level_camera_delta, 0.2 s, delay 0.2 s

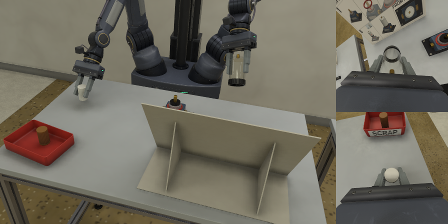R -307 605 1008, -25 75 -62, -92 0 38, 33. L 256 443 931, -3 79 -61, -70 42 58, 53. Base. Camera 668, 3 56 83, 100 -5 0

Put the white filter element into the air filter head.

R579429485500479500468 L500500500500500500490 B500500500
